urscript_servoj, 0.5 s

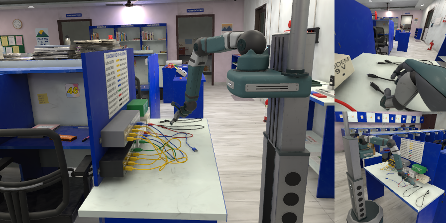R joints 57 85 79 -36 53, 445 -526 37, 62 -8 -78, -12 -99 0, 18, tips 16 24 106, 17 70 108, 6 44 74. Torso joints 847. Base. Camera 293 1182 546, 10 -97 -24, -100 -9 -3
servoj([0.9948, 1.4905, 1.3790, -0.6320, 0.9282])
rq_move(207)
set_thumb([0.016, 0.024, 0.106])
set_index([0.017, 0.070, 0.108])
set_middle([0.006, 0.044, 0.074])
set_torso([0.847])
set_base([0.000, 0.000, 0.0000])

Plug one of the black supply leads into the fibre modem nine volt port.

servoj([0.9415, 1.5883, 1.1716, -0.5155, 0.9375])
rq_move(220)
set_thumb([0.017, 0.028, 0.105])
set_index([0.017, 0.065, 0.106])
set_middle([0.006, 0.044, 0.072])
set_base([0.000, 0.000, -0.0002])
